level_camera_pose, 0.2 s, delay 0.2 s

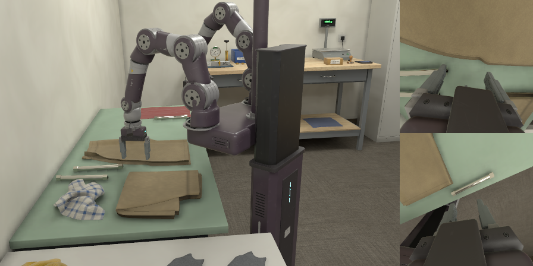R -42 426 1700, -1 100 0, 17 0 99, 50. L -281 558 1364, 0 100 -1, 99 0 -16, 92. Base. Camera 759, -1 32 95, 100 2 0
R489606675499600500517500599050 L430640591500600499599500484092 B500500500

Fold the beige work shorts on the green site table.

R489606675499600500516500599050 L430631590500600499599500484092
